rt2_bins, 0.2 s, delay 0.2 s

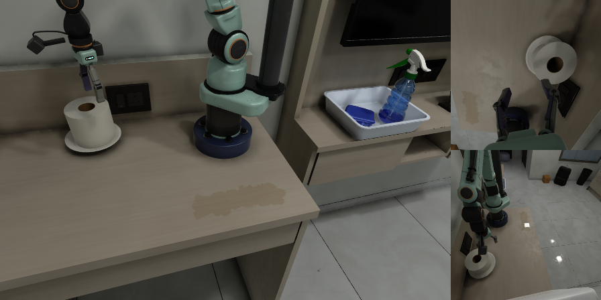R 219 -233 193, 0 -1 -100, -34 -94 1, 58. Camera 638 315 546, -70 -33 -63, -47 88 6

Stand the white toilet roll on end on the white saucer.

0 128 128 128 128 128 128 95
